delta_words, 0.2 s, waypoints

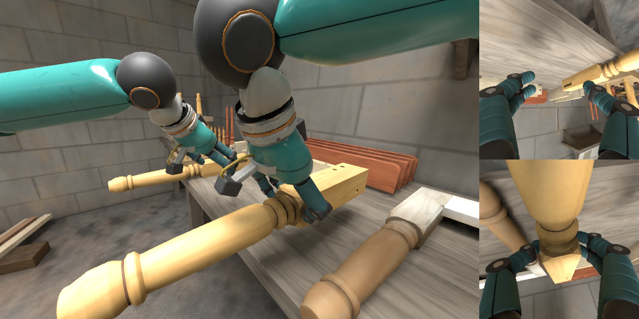R 83 151 250, 35 85 39, -54 -16 83, 46, tips 0 -33 145, 12 30 147, -12 32 146. L -60 141 408, 27 72 65, -89 -7 45, 72, tips 0 45 145, 12 -43 147, -12 -44 146. Base. Head 19 17. Camera 930, 0 30 95, 100 0 0

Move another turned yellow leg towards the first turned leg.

R left 2 down 21 near 2 tipaway 1 close 15t500531489i500475491m500476493 L right 0 open 1t500500500i500500500m500500500 B500500500 E499500
